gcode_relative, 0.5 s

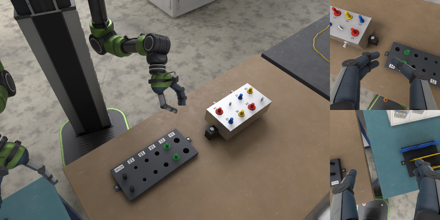R 645 -137 204, 53 2 -85, 14 -99 6, 126, tips 0 -75 146, 12 74 147, -12 74 147. L 478 391 176, 50 39 -78, 55 -83 -6, 24, tips 0 22 145, 12 -20 146, -12 -20 146. Base. Camera 1017 153 896, -58 20 -79, 33 94 0

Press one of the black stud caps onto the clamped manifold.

T2 G91 G1 X37.7 Y-71.5 Z-1.9 A-13.0 B13.7 C7.2 S24.4
